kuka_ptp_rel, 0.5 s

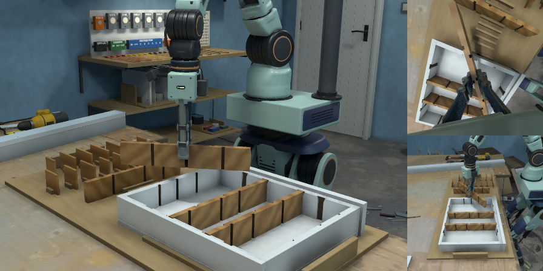R joints 11 26 26 115 -17 43 -100, 457 85 940, 1 -1 -100, -80 -59 0, 12. Torso joints 368. Base. Camera 1201 867 1268, -69 -67 -26, -70 72 1

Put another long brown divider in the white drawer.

PTP_REL {A1 1.66, A2 4.25, A3 9.91, A4 -2.86, A5 -7.40, A6 3.19, A7 -29.81}
GRIP(0.0)
